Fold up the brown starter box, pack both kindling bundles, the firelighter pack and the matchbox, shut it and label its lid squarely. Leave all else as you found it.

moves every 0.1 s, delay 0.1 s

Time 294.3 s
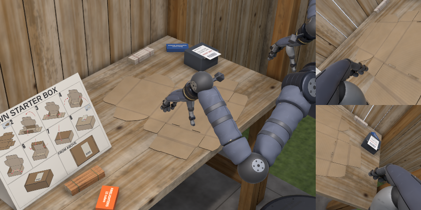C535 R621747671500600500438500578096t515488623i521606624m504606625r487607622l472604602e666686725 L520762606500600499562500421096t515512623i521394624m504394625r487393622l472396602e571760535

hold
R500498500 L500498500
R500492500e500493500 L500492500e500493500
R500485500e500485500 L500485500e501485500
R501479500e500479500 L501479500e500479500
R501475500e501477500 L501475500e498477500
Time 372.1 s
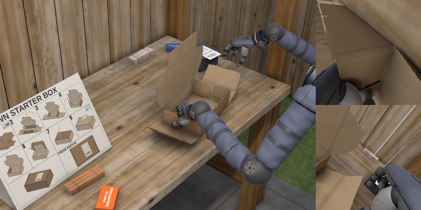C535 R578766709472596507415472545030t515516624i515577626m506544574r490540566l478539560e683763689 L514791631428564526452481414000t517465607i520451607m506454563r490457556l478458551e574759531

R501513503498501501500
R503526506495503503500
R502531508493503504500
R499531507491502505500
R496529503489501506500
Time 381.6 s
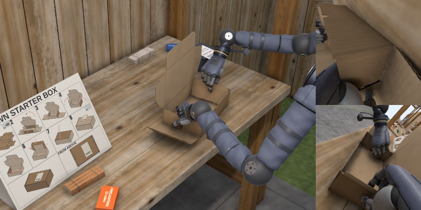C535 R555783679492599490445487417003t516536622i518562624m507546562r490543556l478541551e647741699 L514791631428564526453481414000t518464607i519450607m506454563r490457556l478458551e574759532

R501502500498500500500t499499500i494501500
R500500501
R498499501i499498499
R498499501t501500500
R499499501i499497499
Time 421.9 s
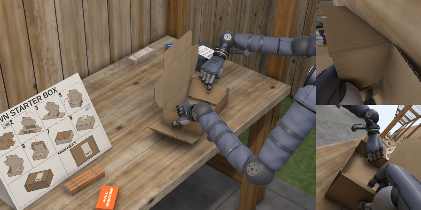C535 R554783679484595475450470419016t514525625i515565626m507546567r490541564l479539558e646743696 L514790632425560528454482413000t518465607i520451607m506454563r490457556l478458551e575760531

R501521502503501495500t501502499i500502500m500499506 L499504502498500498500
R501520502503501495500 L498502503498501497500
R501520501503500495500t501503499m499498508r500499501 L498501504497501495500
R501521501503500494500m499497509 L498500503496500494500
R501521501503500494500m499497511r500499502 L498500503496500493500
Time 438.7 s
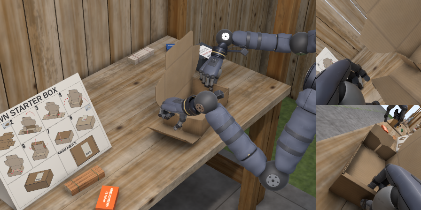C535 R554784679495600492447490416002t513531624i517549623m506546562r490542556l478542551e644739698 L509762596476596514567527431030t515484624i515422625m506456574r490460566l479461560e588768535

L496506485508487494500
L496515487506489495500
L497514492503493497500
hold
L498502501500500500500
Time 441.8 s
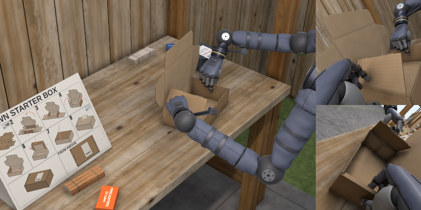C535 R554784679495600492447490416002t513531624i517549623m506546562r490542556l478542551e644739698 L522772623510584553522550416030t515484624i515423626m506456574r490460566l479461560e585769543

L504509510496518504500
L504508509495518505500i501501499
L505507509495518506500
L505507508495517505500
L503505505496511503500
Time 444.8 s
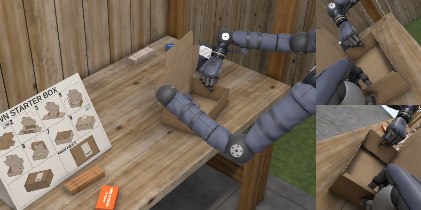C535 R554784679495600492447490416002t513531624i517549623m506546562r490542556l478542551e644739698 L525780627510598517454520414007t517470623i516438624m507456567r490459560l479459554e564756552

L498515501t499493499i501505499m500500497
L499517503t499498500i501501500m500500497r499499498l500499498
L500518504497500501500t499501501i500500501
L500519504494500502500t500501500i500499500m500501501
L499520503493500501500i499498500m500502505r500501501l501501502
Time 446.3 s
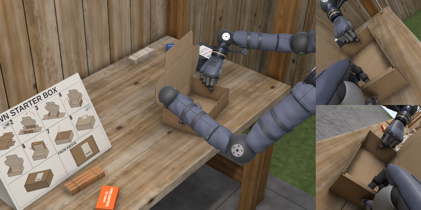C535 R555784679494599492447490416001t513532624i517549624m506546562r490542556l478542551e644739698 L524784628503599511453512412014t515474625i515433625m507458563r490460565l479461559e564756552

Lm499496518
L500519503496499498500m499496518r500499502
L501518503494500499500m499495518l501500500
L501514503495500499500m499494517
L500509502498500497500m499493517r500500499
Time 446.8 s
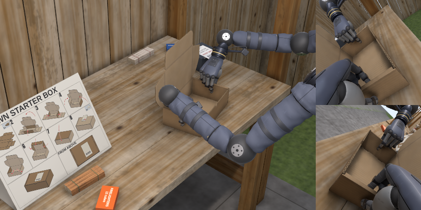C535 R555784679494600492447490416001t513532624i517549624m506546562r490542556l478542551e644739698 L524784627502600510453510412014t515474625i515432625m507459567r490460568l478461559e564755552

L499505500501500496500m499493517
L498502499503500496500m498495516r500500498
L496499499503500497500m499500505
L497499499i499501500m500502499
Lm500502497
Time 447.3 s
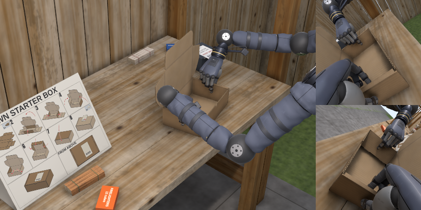C535 R555784679494599492447490416001t513532624i517549624m506546562r490542556l478542551e644740698 L525783627506599512453514413018t515474625i515431626m505452585r490460566l479461559e564756552

Li499503500m500502495
Lt500497500i500502500m500502494
Lt500493500m501503493
L497501500501499499500m501502494
L497501500502500498500t500496499i501506499
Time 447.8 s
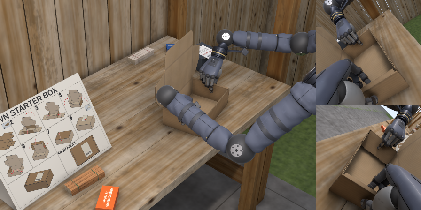C535 R555784679494599492447490416001t513532624i517549624m506546562r490542556l478542551e644739698 L524782627507599512454514413015t515473625i515432626m506454579r490460566l479461559e563755552

L497501499502500498500t502483494i503519494m500501496r500500498l500500499
L497501499502500498500t503470488i505531488m500501496r500500497l500500497
L497501498503499499500t504464484i506532485
L496501498503499499500t504464483i503521490m500502496r500500497l501500497
L496500498503500498500t505462482i501513494m500502495r500500497l501499498
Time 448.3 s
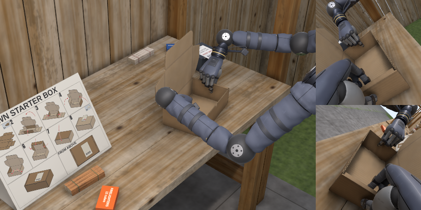C535 R554784679494599491447490416001t513532624i517549624m506546562r490542556l478542551e644739698 L525782627509598516454518413004t515470624i519450621m506452577r490460564l479461557e564756552

Ll501499498
Lm500503495r500500497l500500498
L497504500501499499500m500502495l500500498
L497508500500499500500t506464482r500499497l500500498
L497511500498499501500t506466484m501502495r500499497l500499498
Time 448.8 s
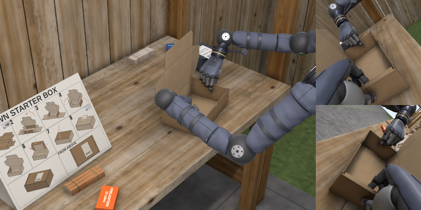C535 R554784679494599491447490416001t513532624i517550624m506546562r490542556l478542551e644739698 L524782627510598517454519413004t515468624i517449622m506449574r490460559l479460553e564756551

L497515500497499501500t506467485m501502495
L498517500497499500500r500499498l500499499
L498518500498500499500t504469486i504520489l500499499
R501513500 L498518501499500499500
Lr499499499
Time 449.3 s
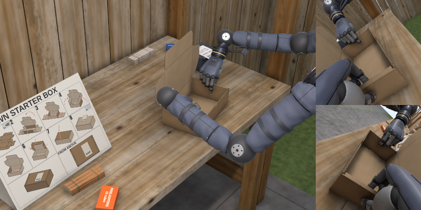C535 R555784679494599491447490416001t513532624i517550624m506546562r490542556l478542551e644739698 L524783627506599512453514413004t515466623i517449622m506447571r490458556l478459551e563755552

hold
hold
L498516501499500498500t502479492i502513493m500501500
L498514501t500495499i500503499
L498512501t500501500i500499500m500500501
L498510501501499497500t500502500i500498500m500500501
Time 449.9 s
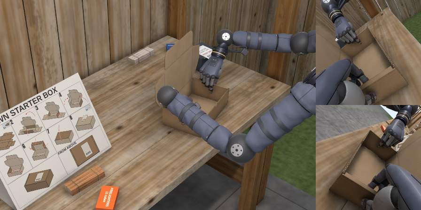C535 R555784679494599491447490416001t513532624i517550624m506546562r490542556l478542551e644739698 L524783627505599511453512412006t515468624i517448622m506447569r490458556l478458551e563755552

R501513499 L498506500t500502499i500497500
L499503500
R501513500 L499502501m500501501r500500501
L499501501t501500500
L499499501m500502501
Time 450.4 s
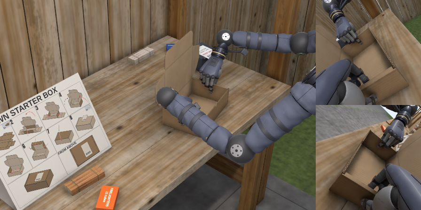C535 R554784679494599491447490416001t513532624i517550624m506546562r490542556l478542551e644740698 L524784627507599512454514412011t515471623i517445622m506447570r490458556l478458551e564755552

L498498501
L498497500502500499500
L498497500504500498500
L498499500m500499500
Lt499500501i499496502m500503501r500502503l500502504
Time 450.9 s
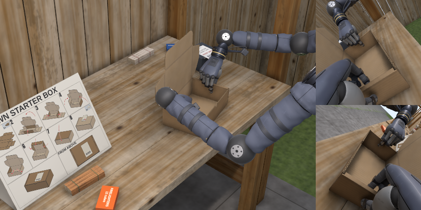C535 R554784679494599492447490416001t513532624i517550624m506546562r490542556l478542551e644739698 L524782627509598515454517413010t516471623i517445622m506449571r490458557l478458551e564755551

Li498493503m500505502r501503504l500501503
Li498492503m500506502r500501506l501502506
L498502501m500503502r500500505
L498505500501500499500i500496500m500503501l500500503
L498508500i500498500m500502500r500500502l500500502
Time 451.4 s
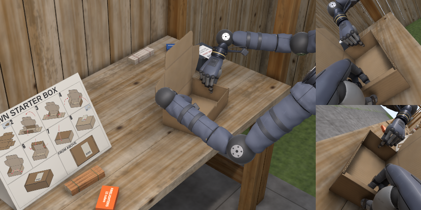C535 R554784679494599492447490416001t513532624i517550624m506546562r490542556l478542551e644739698 L524782627509598516454518413011t515472624i515437625m506454574r490460563l479461557e564755551

L498512500m500502500r500500502
L498515500498500500500m500502501
L498518499496500501500m500502501
L498521499495500501500
L498522498494500501500m500502504
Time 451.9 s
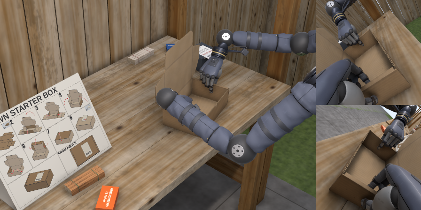C535 R554784679494599491447490416001t513532624i517550624m506546562r490542556l478542551e644739698 L524783628506599515453516413013t515473624i515436625m506454568r490460566l478461559e564756552

L498521498494499500500m500503507
L498520497494499500500t501496500
L498519497495500500500m500503510
L498514497497500498500
L498510496499500496500t501496499m499503512
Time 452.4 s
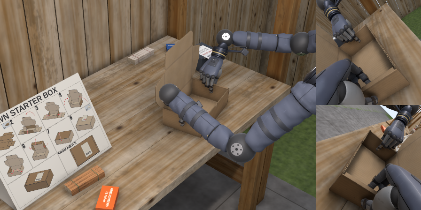C535 R555784679494599491447490416001t513532624i517550624m506546562r490542556l478542551e644739698 L524784628501600508453508412013t515473625i515436625m507455566r490460565l478461559e563755552

L498510496t501495499m499502512
Lm499500512
L498513497499499498500m500501512
L498513498t500496499m500500513
Lt500496499
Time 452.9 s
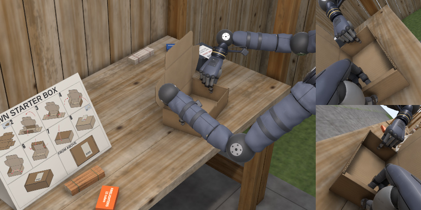C535 R554784679494599491447490416001t513532624i517550624m506546562r490542556l478542551e644739698 L524783627503600509454509412010t515472625i515435625m506458571r490460566l478461559e563755552

R500512500t504526490i504479488r500501499 L498513498t500497499i500502500m500499508l500500501
R499507500t501509498i501492497m500500501r500501500 L496510496t500493498i500504499m500498503
R498503498t500499500i500501500r500499500 L493505493t501487497i502511497m500498500r500500498l501500498
R499502490499503499500t500498500i500502500r500499500 L489505489499503498500t502480494i503516494m500500497r500500497
R500502481499506500500t500497500i500503500 L487505486500506498500m500500497
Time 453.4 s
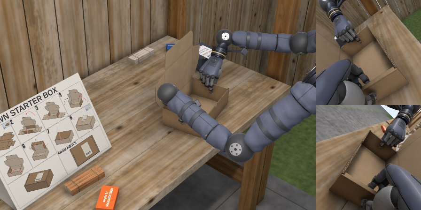C535 R554784679495599491447490416004t512530624i517551624m506546562r490542556l478542551e644739698 L523782626503600508453508412001t516465623i517442623m507456572r490460565l479461558e563755552

R502501476499508500500t500498500i499503500 L488505485500508499500t500491497i500508498m500500497r500500497l501500497
R504501475500508500500t501498500i499504500r500500501 L489504485499508500500t500496499i500503500m500500497r500500497
R504501476500508500500 L489504486499508500500t500497499m500500497
R503501476500508500500t501500499 L489504486500508499500t500499500i500502499m500500497r500500497l500500498
R503500476500508499500 L489503486500508499500t500502501i500501500m500500497l500500498
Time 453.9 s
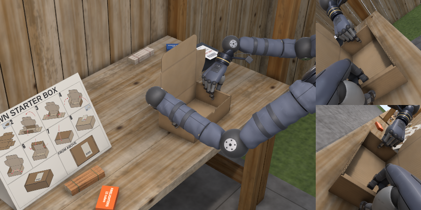C535 R556784666494599492435490425010t513526624i516556624m506546563r490542557l478542551e649745697 L517783619505600507441509420000t516462622i516441624m507456567r490460561l479461555e558750551

R503500478499507500500 L490503487499508500500t500504501i500499500m500499498r500499498l500499499
R502500487499504500500t501502500i500502500m500499502r500500501l500499501 L493502492t500502501m499500500r500498500l500499500
R500501496500502500500t501503501i499504501m500499503r500500502 Lm500500503r500499501l500499501
R500501500t501503501m500499503l500499501 L499502499t500504501i499497501m499501510r500500507l500501506
Rm500500503r500500502l500500502 Li499497501m500501511
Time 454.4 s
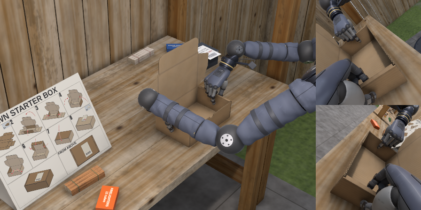C535 R557784659493599492429490431009t514528624i516558624m506545564r490542558l478541552e652748696 L513783614506600506434509425003t515465624i516440625m507456566r490459560l479460554e555746552

Rt501497500i500507500m500500504r500500502 Lt500507501i499493501m500500510
Rt501491500i499512500m500498508l501499505 Lt500511500i499489500m500498508
Rt501490500m500499508r500500502 L501505501i500491500m499498506
Rt501494500m500500508r500500502 Li500495500m499498507
Rt500499500i500503500m500500508r500500502l500499502
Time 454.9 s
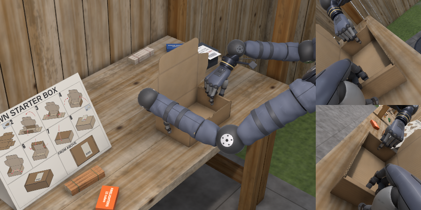C535 R557783659493599492429489431021t515521624i515571625m507543569r490541561l479540557e652748696 L513782614506600507434509425020t515477624i515428626m506457573r490459566l479461559e554746552

Rt500501500m499501509r500500502l500500502
Rm499501510r500500502 Lm500497506
Rm499502510r500500502
Rm500503510 Lm500497506
Rm500504509r500499501
Rr500499501
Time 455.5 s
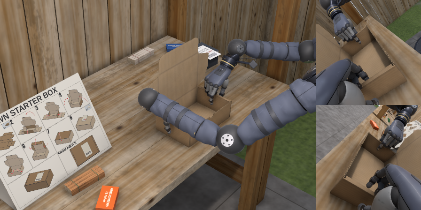C535 R557782659492599492429489431022t515521624i515573625m506541573r490541565l478539559e652747696 L513782614506600507434509425022t515479624i515427626m506457574r490459566l479461559e554746552

Rm499504509
R499505500m499504508 L501504502
R499501500m499504508 L501500502
R499491500 L500491502m499498505
R499476501m500500498 L500480500
R505462503500502499500m501498494e498484513 L501466496500499500500m500499500e492488488
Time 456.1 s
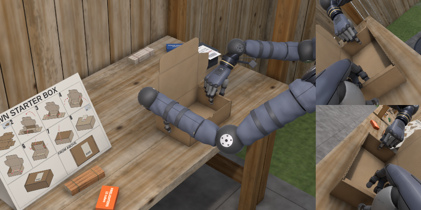C535 R557781659494599492429490431024t515521624i515573625m506546582r490540566l478539559e652747697 L513780614506600506434509425023t515479624i515427626m506455579r490459566l479461559e554746552

R513457505500505499500m501498493 L504459490500496500500m500501498e490483475
R525462509501510498500m500498496 L507465477499490501500e498490462
R537470512502515497500 L510477465498485501500m500501498e509499453
R544475515502518497500m500500499 L511484459497483500500m500501498e516502450
R546479518501517497500 L511486458498482500500m500500498e519499452
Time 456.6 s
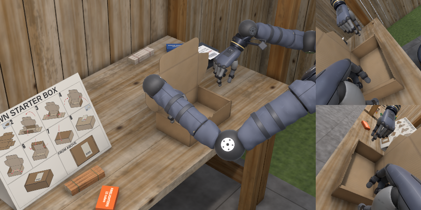C535 R567761663495600494419493442023t515521624i515573625m506543575r490540566l478539559e658741706 L515763605504600505445507417022t515479624i515428626m506456577r490459566l479461559e553741536

R547484522501515497500 L511487458498482501500m500501498e522497452
R548488525501513497500 L511487459497482501500
R547494527501509497500 L511487459497482501500m500501499
R546498530501506498500 L510488461497484501500
R546502532500504499500 L506493476498490500500
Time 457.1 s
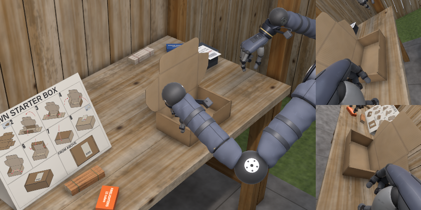C535 R593753675498600498406497465023t515521624i515573625m506544574r490540566l478539559e683736715 L521756582500600502477502403022t515479624i515428626m506456575r490459566l479461559e565739510

R545505533500502499500
R544506534500501499500
R540505531500501499500
R525503518
hold
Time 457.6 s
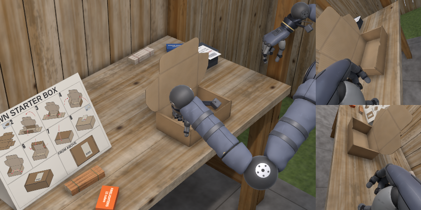C535 R617755693499600498405499470023t515521624i515573625m506544574r490540566l478539559e717720716 L523754576500600500485500401022t515479624i515428626m506457575r490459566l479461559e569737505

hold
L499501500
R500500501
hold
L502499499
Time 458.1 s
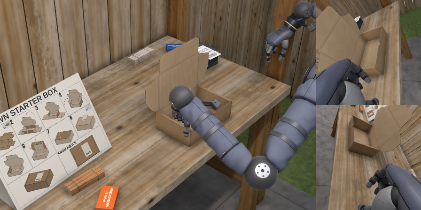C535 R619755694500600498405499470023t515521624i515573625m506544574r490540566l478539559e719718716 L522754576500600500485500401022t515479624i515428626m506457575r490459566l479461559e569737505

L502498499
hold
L501499500
hold
hold
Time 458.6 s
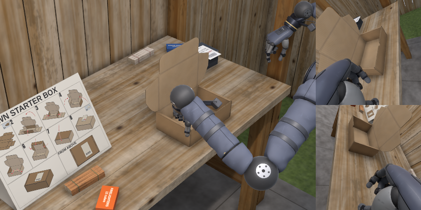C535 R619755694500600498405499470023t515521624i515573625m506544574r490540566l478539559e719718716 L523753575500600500485500401022t515479624i515428626m506457575r490459566l479461559e569737504

hold
Lt500501500i500498500
Lt500508501i500490501m500499511r499500503l500501501
Lt500520501i501480501m499490531r499500525l501502515
Lt500525500i504473499m498462547r496474551l499490538
Lt500526498i502478497m497441538r496448552l494459547
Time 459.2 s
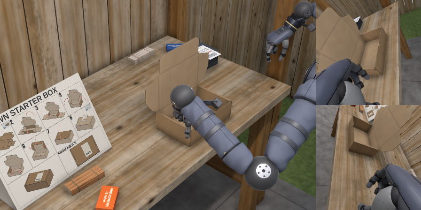C535 R619755694500600498405499470023t515521624i515573625m506544574r490540566l478539559e719718716 L523753575500600500485500401043t515491625i516413627m505454596r490462580l479464568e569737504

Li503487497m499447519r498436530l492438530
Li503494499l494448507
Ll499473495
Lm500497500r501493498l501490496
L494502496500496500500t500492501i500508501m500505500r500503499l501500500
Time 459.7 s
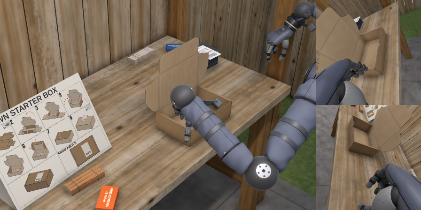C535 R619755694500600498405499470023t515521624i515573625m506544574r490540566l478539559e719718716 L523753575500600500485500401096t515512623i521394624m504395625r487396622l472402605e569737504

L483505489500488501500m500505500l500502501
L475508484499482501500t500494501r500505500
L473509482499481501500t500498500i500501500m500501500r500503500
L473509483499481502500m500503500
L474509484498481502500
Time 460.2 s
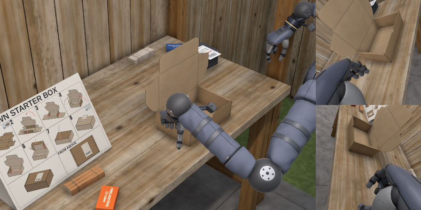C535 R619755694500600498405499470023t515521624i515573625m506544574r490540566l478539559e719718716 L512756568499600499512499401089t515504624i521402625m504399625r487400621l473402606e571738503

L474508484498481502500
L474508484499481502500t500501500
L474509483499482502500
L473509483498482501500
L473508484498481501500
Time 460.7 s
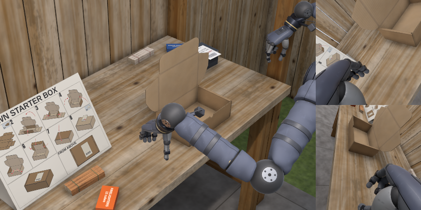C535 R619755694500600498405499470023t515521624i515573625m506544574r490540566l478539559e719718716 L498761559497600496546497411088t515505624i521402625m504402625r487401621l473402606e573739502

L473508484499481502500
L474508484499482502500
L474508484498482502500
L473508484498481502500
L473508484499481502500
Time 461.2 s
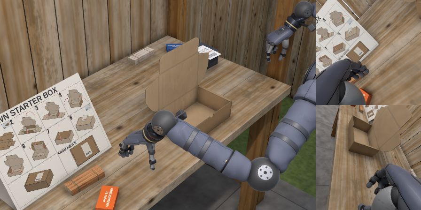C535 R619755694500600498405499470023t515521624i515573625m506544574r490540566l478539559e719718716 L483766550497600492574497433088t515505624i521402625m504402625r487401621l473402606e570738505

L474508484499481502500
L474508484498482502500
L473508484498482502500
L473508484499481502500
L473509484499481502500
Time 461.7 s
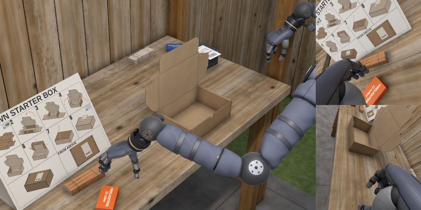C535 R619755694500600498405499470023t515521624i515573625m506544574r490540566l478539559e719718716 L468770541498599489593498464088t515505624i521402625m504402625r487401621l473402606e565738510

L473509485498482502500
L480506488498486502500
L491502495499493501500
L498500499
hold
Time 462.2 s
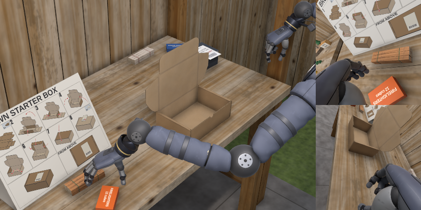C535 R619755694500600498405499470023t515521624i515573625m506544574r490540566l478539559e719718716 L458773535499599486599500487088t515505624i521402625m504402625r487401621l473402606e559738518

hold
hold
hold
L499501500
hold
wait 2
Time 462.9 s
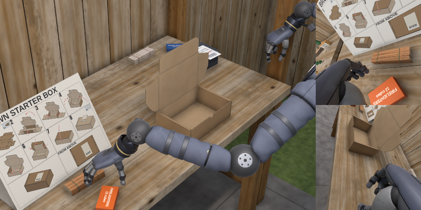C535 R619755694500600498405499470023t515521624i515573625m506544574r490540566l478539559e719718716 L458774535498599486599500487088t515505624i521402625m504402625r487401621l473402606e559738518

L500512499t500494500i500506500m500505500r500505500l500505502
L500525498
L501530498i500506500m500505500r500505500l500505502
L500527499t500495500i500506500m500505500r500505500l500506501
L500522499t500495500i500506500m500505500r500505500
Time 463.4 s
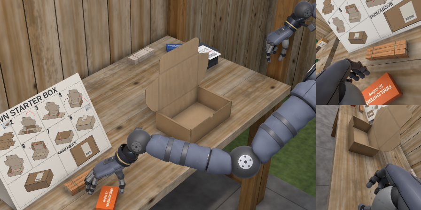C535 R619755694500600498405499470023t515521624i515573625m506544574r490540566l478539559e719718716 L458784534499599486599499487076t515499624i521408625m504407625r488406621l473410609e560740519

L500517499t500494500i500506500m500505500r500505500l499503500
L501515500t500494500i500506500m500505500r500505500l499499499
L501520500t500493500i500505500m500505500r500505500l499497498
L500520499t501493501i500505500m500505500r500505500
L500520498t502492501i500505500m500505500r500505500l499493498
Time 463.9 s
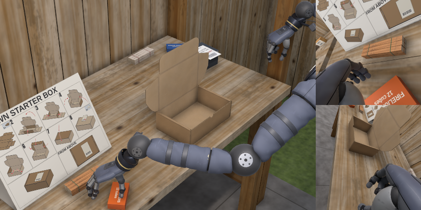C535 R620755694499600498405499470023t515521624i515573625m506544574r490540566l478539559e720717716 L458787535499599486599499487066t513497624i521418625m504415625r488414621l473418611e560741522

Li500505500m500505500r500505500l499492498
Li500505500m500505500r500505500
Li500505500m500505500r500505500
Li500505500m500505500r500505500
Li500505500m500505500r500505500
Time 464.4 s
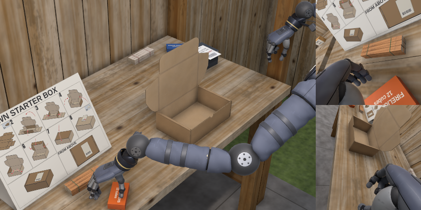C535 R620755694499600498405499470023t515521624i515573625m506544574r490540566l478539559e720718716 L458788535500599486599498487058t512497624i520425625m504423625r488422621l472410609e559741522

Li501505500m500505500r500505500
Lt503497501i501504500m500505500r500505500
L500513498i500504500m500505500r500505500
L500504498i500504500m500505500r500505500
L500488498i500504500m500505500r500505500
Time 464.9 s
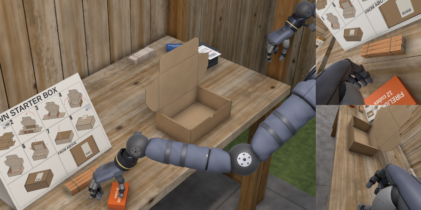C535 R620755694499600498405499470023t515521624i515573625m506544574r490540566l478539559e719718716 L458787535501599486599498487050t513496624i521432625m504430625r488430621l472410609e559741522

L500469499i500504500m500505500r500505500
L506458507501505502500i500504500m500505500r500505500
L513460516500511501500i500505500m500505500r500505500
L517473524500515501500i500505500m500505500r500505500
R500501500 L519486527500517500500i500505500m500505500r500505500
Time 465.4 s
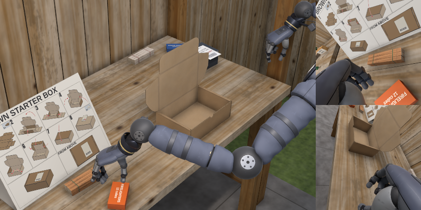C535 R619755694500600498405499470023t515521624i515573625m506544574r490540566l478539559e719718716 L461771539497599486597500476041t515494625i521439625m504438625r488437622l472410609e560738516

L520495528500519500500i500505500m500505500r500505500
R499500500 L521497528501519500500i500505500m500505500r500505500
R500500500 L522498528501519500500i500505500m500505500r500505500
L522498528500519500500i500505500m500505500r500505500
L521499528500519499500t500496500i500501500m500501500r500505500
